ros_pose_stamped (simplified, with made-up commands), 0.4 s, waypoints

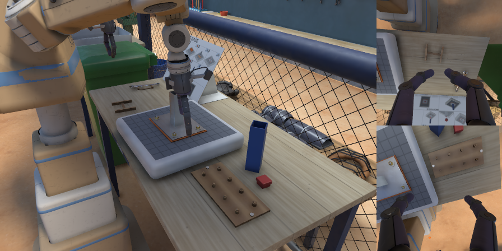R 335 -341 219, 9 -3 -100, -32 -95 0, 106, tips 0 -62 146, 0 61 147. L 291 303 260, 0 0 -100, -12 99 0, 20, tips 0 19 146, 0 -18 146. Base. Camera 21 -964 599, 40 77 -50, 89 -46 -1
right_pose: {position: {x: 0.3354, y: -0.3412, z: 0.2189}, orientation: {x: 0.986, y: -0.159, z: 0.044, w: 0.007}}
right_gripper: {position: 0.1064}
right_thumb: {thumb_x: 0.0000, thumb_y: -0.0615, thumb_z: 0.1464}
right_index: {index_x: 0.0000, index_y: 0.0615, index_z: 0.1471}
left_pose: {position: {x: 0.2912, y: 0.3031, z: 0.2598}, orientation: {x: -0.058, y: 0.998, z: 0.000, w: 0.001}}
left_gripper: {position: 0.0205}
left_thumb: {thumb_x: 0.0000, thumb_y: 0.0191, thumb_z: 0.1457}
left_index: {index_x: 0.0000, index_y: -0.0180, index_z: 0.1464}
base: {forward: 0.0000, left: 0.0000, turn_left: 0.000}

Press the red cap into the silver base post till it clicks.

right_pose: {position: {x: 0.4041, y: -0.3950, z: 0.1615}, orientation: {x: 0.985, y: -0.110, z: 0.130, w: 0.013}}
right_gripper: {position: 0.0807}
right_thumb: {thumb_x: 0.0000, thumb_y: -0.0514, thumb_z: 0.1461}
right_index: {index_x: 0.0000, index_y: 0.0431, index_z: 0.1466}
left_pose: {position: {x: 0.2910, y: 0.3027, z: 0.2600}, orientation: {x: -0.058, y: 0.998, z: 0.000, w: 0.001}}
left_thumb: {thumb_x: 0.0000, thumb_y: 0.0184, thumb_z: 0.1456}
left_index: {index_x: 0.0000, index_y: -0.0181, index_z: 0.1464}
